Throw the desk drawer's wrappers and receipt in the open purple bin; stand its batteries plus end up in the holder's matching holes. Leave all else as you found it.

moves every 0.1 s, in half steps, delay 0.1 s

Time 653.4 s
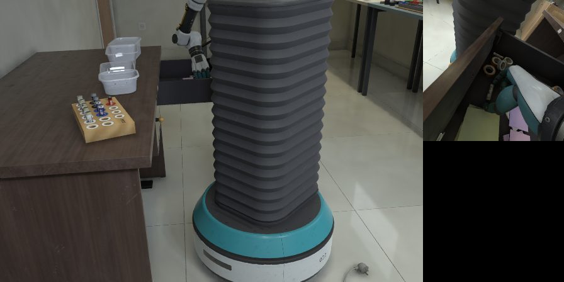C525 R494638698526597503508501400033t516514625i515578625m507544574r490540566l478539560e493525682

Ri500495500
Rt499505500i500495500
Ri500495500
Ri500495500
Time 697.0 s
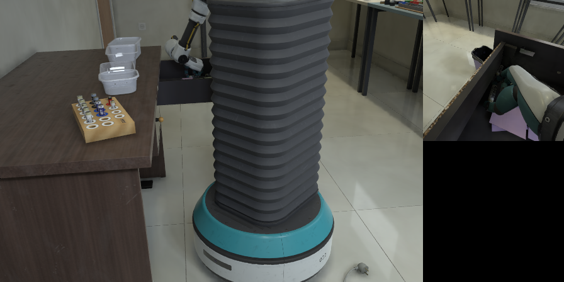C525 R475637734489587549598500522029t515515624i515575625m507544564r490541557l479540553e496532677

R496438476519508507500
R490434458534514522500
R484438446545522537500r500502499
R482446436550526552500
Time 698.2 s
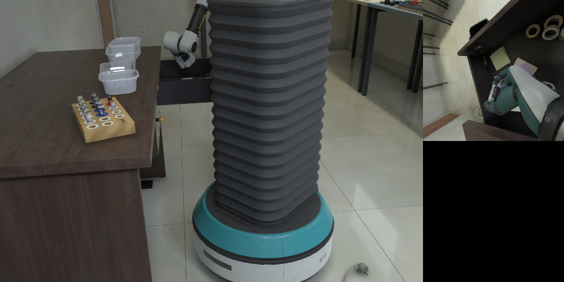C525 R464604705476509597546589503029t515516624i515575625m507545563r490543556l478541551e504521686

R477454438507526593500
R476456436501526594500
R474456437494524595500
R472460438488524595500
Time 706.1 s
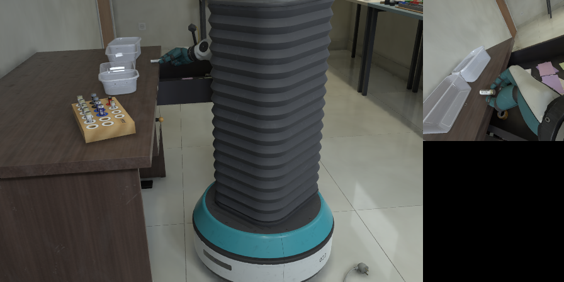C525 R445602666407534486485501599011t516528624i516564625m506544574r490540566l479539560e529527678

Ri499503501
Rt499504501i499498501
Rt499504500
Rt499505500i500495500
Rt499506500i500493500
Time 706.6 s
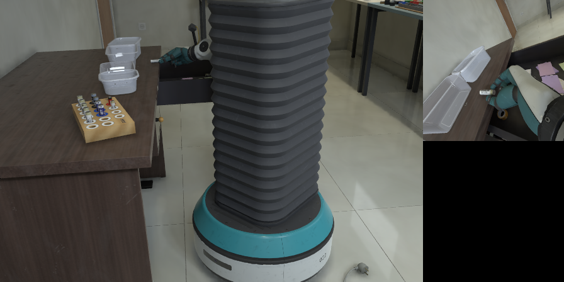C525 R445602666407534486486501599007t516531624i516563626m506544574r490540566l479539560e529527679

hold
Rt499505500i500493500
R498500496t500504498i501494498m500500499r500500499
Rt500509497i502490496m500500497r500500497l500500498
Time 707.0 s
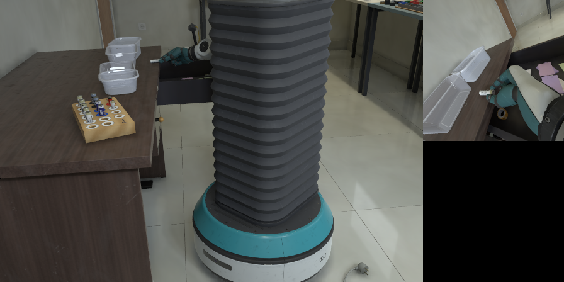C525 R445602666407534486486501599003t516534625i516559627m506544574r490540566l479539560e529527679

Rt500513495i502487494
Rm500500497r500500497l501500497
Rt500512496m500500497r500500497
Ri502488496m500500497r500500497l501501498
Rm500500497r500500497l500500498
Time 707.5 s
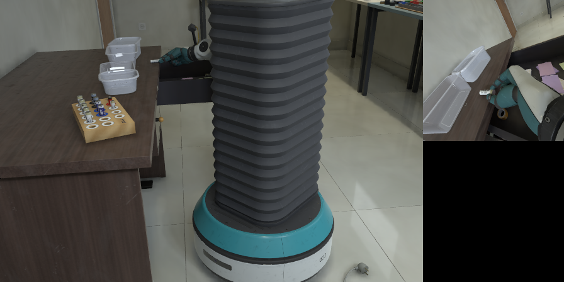C525 R445602666407534486485501599002t516534624i516558626m506544570r490540562l479539556e529527678

hold
Rm500500497r500501497l500500498
R499494498
R499478498m500500497r500501498l500501498
R498462496496504502500t500510497i501489497m500500497r499501498l500501498
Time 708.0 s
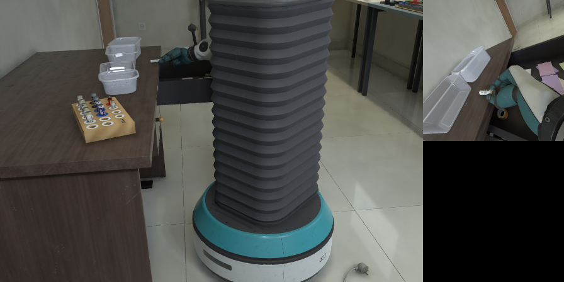C525 R445601666407534486485501599002t516535624i516559626m506544565r490541558l479540553e529526679

R496458486475522509500t500506498i501493498m500501498
R492464473450544516500t500505499i500494498m500501500r500501500l500501500
R490472458432560520500i501494498m500500502r500501502l500500501
R490476449424566521500r500500502
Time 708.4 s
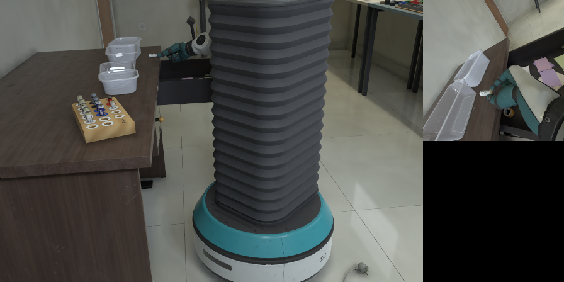C525 R443594663403525501508529595003t515534625i516559626m506545564r490542557l478541552e530528678

R491480441422568522500t501506498m500499502l501499501
R490482434422570522500
R490484423422570522500
R492486414421568520500t501507498i501493498
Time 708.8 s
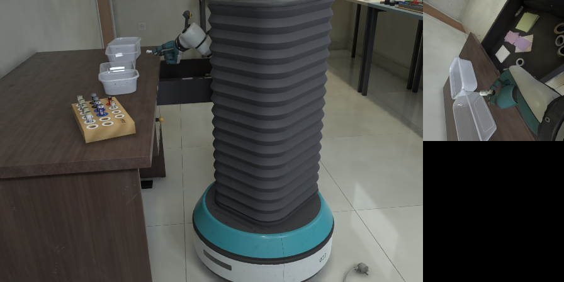C525 R442591654407519530535569563003t515534624i516559626m506544566r490542559l479540553e528538669

R492488400421568516500t501506498i501494498
R494488393423566510500t501507498i501493498
R495488382425564503500t501508498i501492497m500500499
R496488375429560497500t501509498i501490497m500501498r500501499l500501499
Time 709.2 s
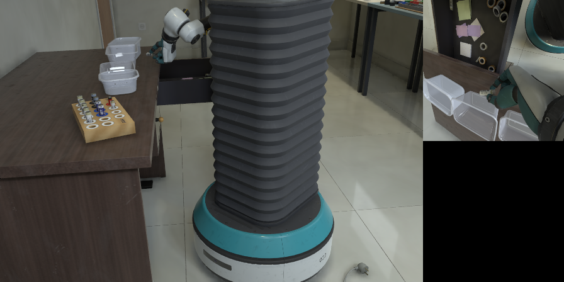C525 R441589633428538558542591493002t515534624i516559626m506544566r490542559l479540553e520549657

R499488367432554491500t501510497r500501498
R502486363439550486500t502512496i502489496m500501498l500501498
R504484358442544478500i502488496r500501498
R504482358446538474500
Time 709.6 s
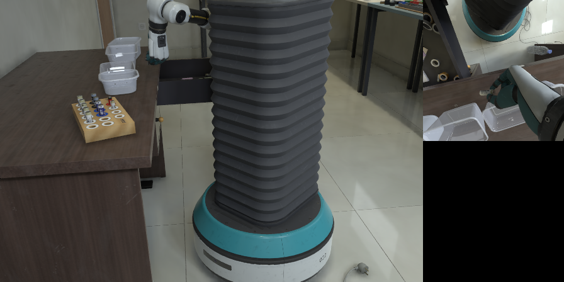C525 R442588610449565557538576447002t516535624i516559626m506545564r490543557l478541552e508557643

R505482360453528469500m500500499
R506482357456522465500
R503480356459512462500
R500478353462504460500
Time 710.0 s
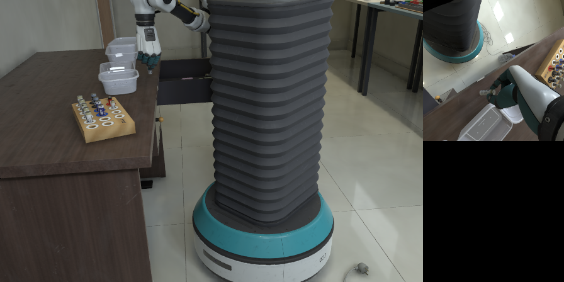C525 R444586582475588540539547421002t516535624i516559626m507545563r490543556l478542551e496560628

R493476354464494459500
R486474357466488463500
R478472359464482468500
R472474359463478475500
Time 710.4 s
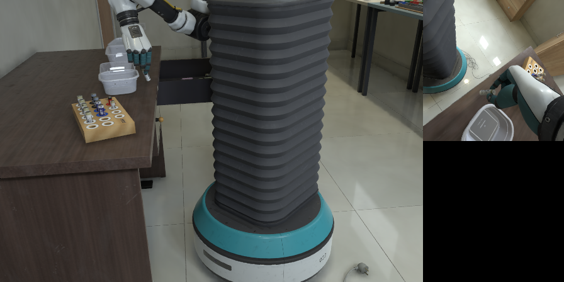C525 R443581550501599515553512416002t516535624i516559626m507545563r490543556l478542551e482558610

R470476360464476483500
R469476358465476491500
R474478358468474501500
R479480360471474509500
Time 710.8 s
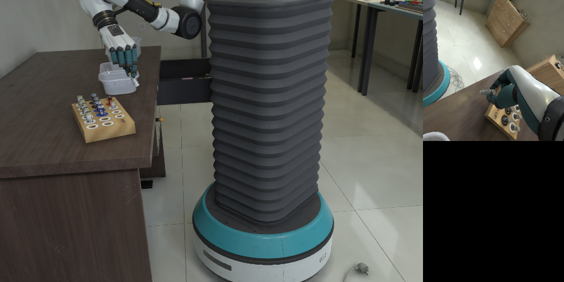C525 R437576522508599493566490426002t516535624i516559626m507545563r490543556l478542551e474550589

R483482359473474519500
R485484360475474527500
R489490369479472536500
R492498381482474539500
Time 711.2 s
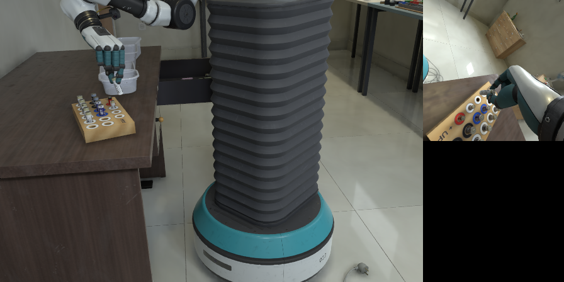C525 R434573494497597477580489441002t516535624i516559626m507545563r490543556l478542551e472538568

R496518414486480533500
R499538450491486524500
R500548480
R499540494
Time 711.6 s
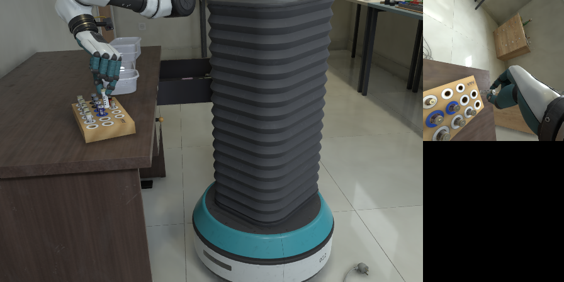C525 R433577482485594470587498450002t516535624i516559626m507545563r490543556l478542551e473531560

R500522500t501509498i502489497
Rt500506499i501493498
Rt500505499i501494498m500499502r500499501l500500501
Rr500499502l501499502
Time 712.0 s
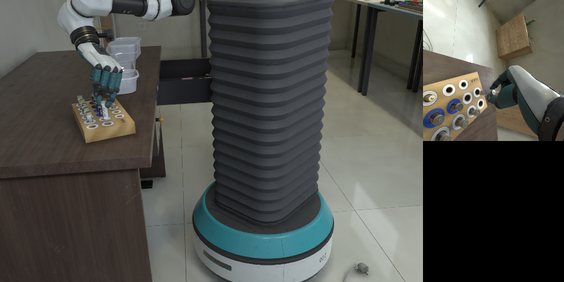C525 R432581481484594470587499450003t516534625i516558626m507545563r490543556l478542551e473531560

Rm500499503r500499502
Rr500500502
hold
hold
hold
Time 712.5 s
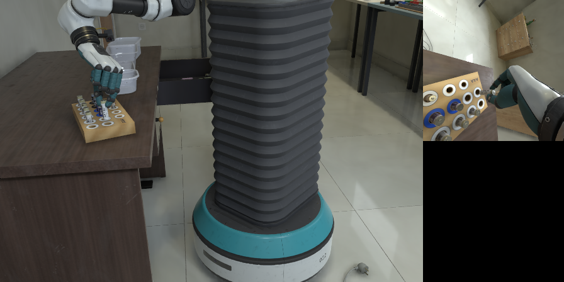C525 R432581481484594470587499450003t516534625i516559626m507544566r490542559l479541553e473531560

hold
R505498502
hold
R505496502
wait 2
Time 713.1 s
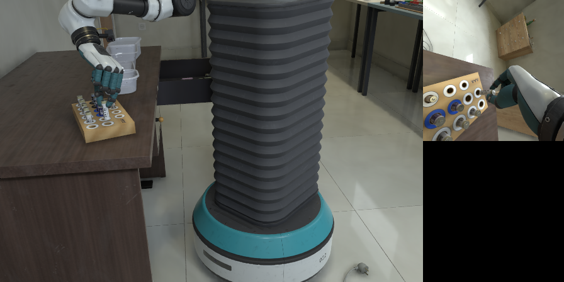C525 R433581482484594470587499450003t516534625i516559626m507544566r490542559l479541553e474531560

hold
R503504501
R503510501
R503510501
R502504499
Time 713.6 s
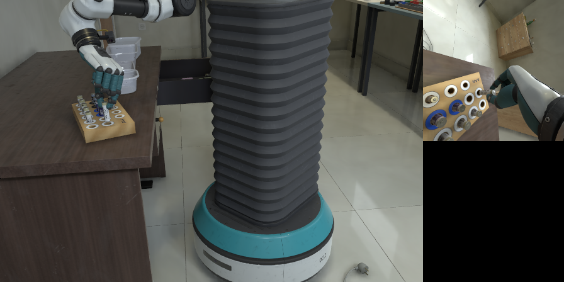C525 R433583482484594470587499450003t516534625i516559626m507544566r490542559l479541553e474532560

R502500499
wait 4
R503498501
R503500501t501506498i500495498m500500501l500500501
R503502501
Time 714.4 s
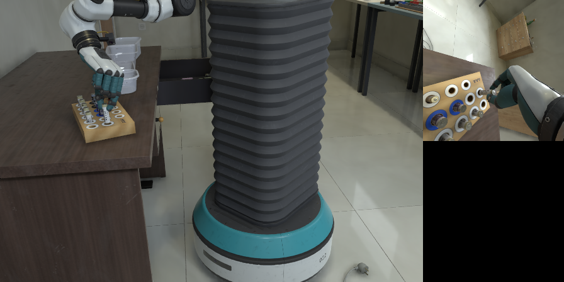C525 R433584482484594470587499450003t516534625i516559626m507544566r490542559l479541553e473531560

R503504501
R503504501
R504506500
hold
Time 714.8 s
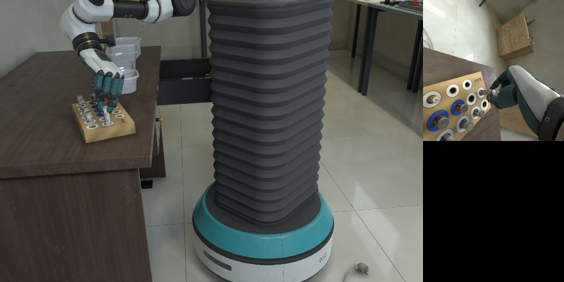C525 R433585482484594470587499450002t516534624i516559625m507544567r490542559l479541554e473531560

hold
R502496499
hold
hold
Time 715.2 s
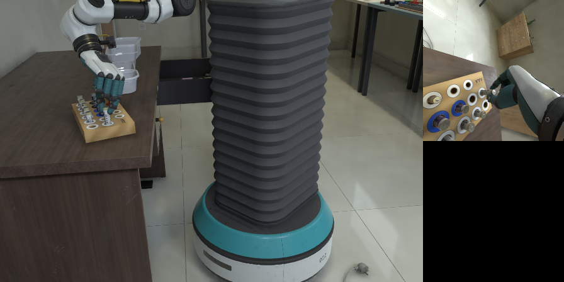C525 R433586482484594470587499450002t516534624i516559625m507544567r490542559l479541554e473531560

hold
R503502501
R503508501
R503514501
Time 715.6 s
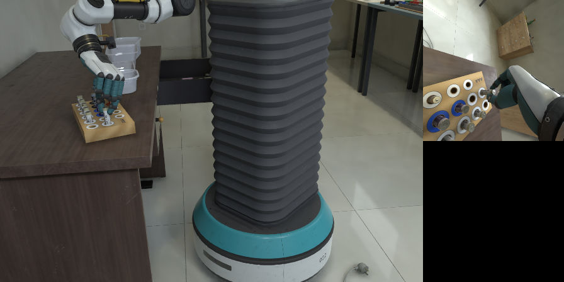C525 R433587482484594470587499450002t516534624i516559625m507544567r490542559l479541554e473531560

R503512501
R503508501
R502504499
hold
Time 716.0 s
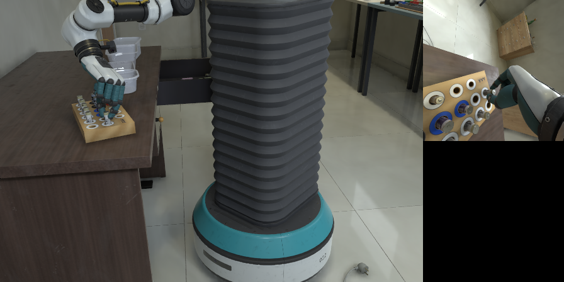C525 R433589482484594470587499450002t516534624i516559625m507544567r490542559l479541554e473531560

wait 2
Rt500503499i500497499
R503494501t500499500i500499500
R503490501t500498500i500502500
R504484500t500497500i499504500
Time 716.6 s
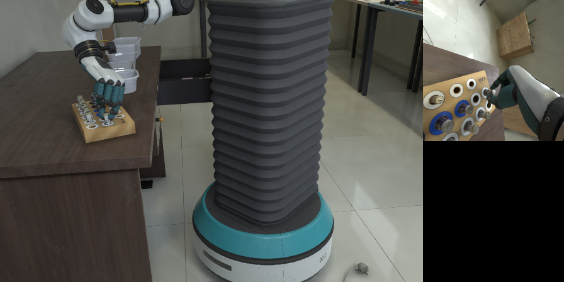C525 R432589481484594470587499450005t516532624i516560626m507544567r490542559l479541554e473531560

R504476500
R504470500m500500501r500499501l500500501
R503464501i500501500m500499503r500500502l500500502
R503466501m500500505r500500502l500500503
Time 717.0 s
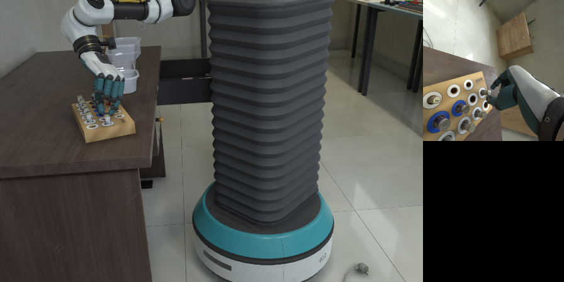C525 R433584481483594470587499450008t516531624i515563626m507543568r490542560l478540555e474531560

R503476501t499499500m500500505r500500502l500500502
Rm500500502r500500502l500500502
Rm499500502
Rr500500502l500500501
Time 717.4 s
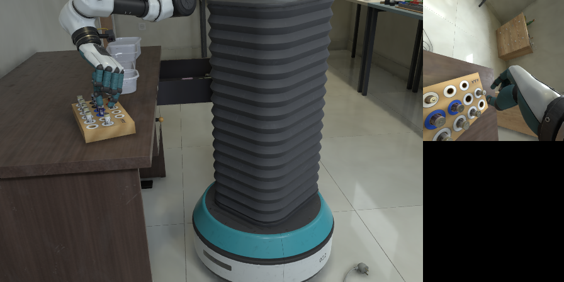C525 R433582482484594470587499450009t515530624i515564626m506543573r490542563l478540558e474532560

Rl500500501
R503484501t500494500i500505500
R503464501r500499501
R502440499501492502500t500496500l501499501
R501426497503480503500r500499502
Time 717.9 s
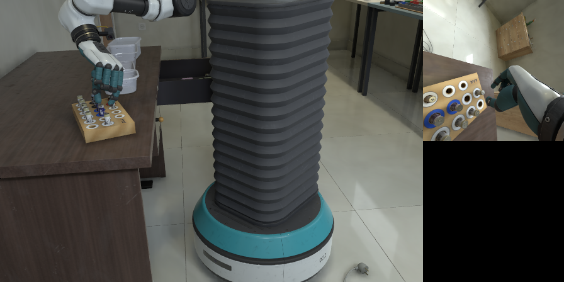C525 R433576482484594470587500452016t515525624i516568626m506543574r490541565l478540559e474531560

R499430498503466503500
R497446499501458502500
R496468502500460500500
R497478503500470500500
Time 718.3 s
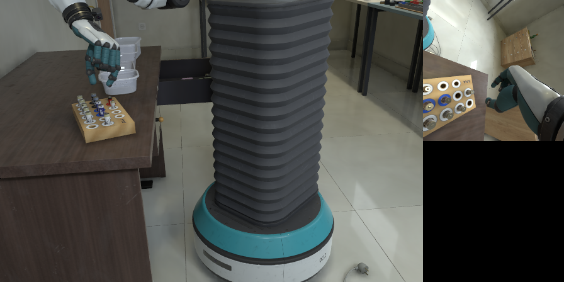C525 R432566481489594468596501471017t515524624i515569626m506543574r490541566l479539559e468521555

R499484503500480500500
hold
R503496501500496500500
hold
